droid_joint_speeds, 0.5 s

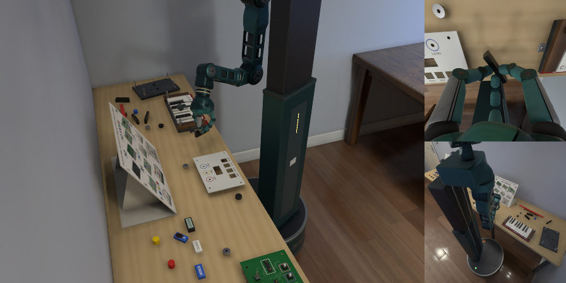R joints -84 -3 120 20 -83 148, 80 324 101, 3 -1 -100, 49 -87 2, 11, tips 0 -14 150, 14 8 152, -10 6 151. Torso joints 756. Base. Camera -889 1200 954, 59 -56 -58, -71 -71 -3

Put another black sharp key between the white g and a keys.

[0.00, 0.00, 0.00, 0.00, 0.00, 0.00, 1.00, 0.000, 0.000, 0.000, 0.000, 0.000, 0.000, 0.000, 0.000, 0.000, 0.000, 0.167, -0.023, -0.568]
